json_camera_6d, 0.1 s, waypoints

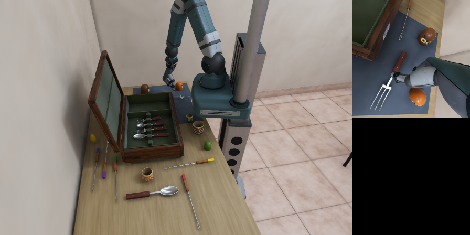R -12 -200 1486, 53 72 44, -80 26 54, 0, tips 64 35 115, 21 42 117, 5 40 64. Base. Camera 842, 0 -78 -63
{"arm": {"position": [-0.012, -0.200, 1.486], "rotation": [-0.277, 0.642, -0.715, -0.801, 0.256, 0.541], "gripper": 0.000, "thumb": [0.064, 0.035, 0.115], "index": [0.021, 0.042, 0.117], "middle": [0.005, 0.040, 0.064]}, "base": [0.000, 0.000, 0.000]}

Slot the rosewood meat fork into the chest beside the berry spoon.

{"arm": {"position": [-0.027, -0.174, 1.494], "rotation": [-0.264, 0.646, -0.716, -0.802, 0.265, 0.535], "gripper": 0.000, "thumb": [0.065, 0.033, 0.115], "index": [0.021, 0.042, 0.117], "middle": [0.005, 0.040, 0.063]}, "base": [0.000, 0.000, 0.000]}
